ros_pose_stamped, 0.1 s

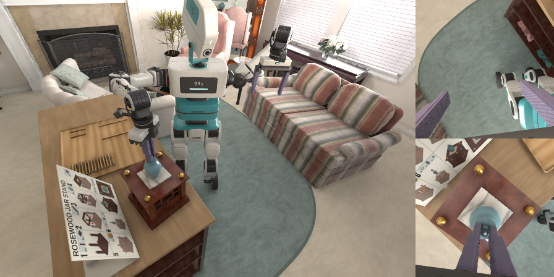R 582 -215 1128, 0 0 -100, -93 36 0, 15. L 299 324 1266, 0 0 -100, 0 -100 0, 128. Base. Camera 1126 -64 1716, -74 10 -67, 9 99 6
right_pose: {position: {x: 0.5817, y: -0.2155, z: 1.1283}, orientation: {x: -0.564, y: 0.826, z: -0.002, w: 0.002}}
right_gripper: {position: 0.0149}
left_pose: {position: {x: 0.2986, y: 0.3239, z: 1.2663}, orientation: {x: 1.000, y: 0.000, z: 0.000, w: 0.000}}
left_gripper: {position: 0.1280}
base: {forward: 0.0000, left: 0.0000, turn_left: 0.000}

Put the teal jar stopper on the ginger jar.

right_pose: {position: {x: 0.5818, y: -0.2156, z: 1.1245}, orientation: {x: -0.564, y: 0.826, z: -0.002, w: 0.002}}
right_gripper: {position: 0.0085}
left_pose: {position: {x: 0.2984, y: 0.3240, z: 1.2664}, orientation: {x: 1.000, y: 0.000, z: 0.000, w: 0.000}}
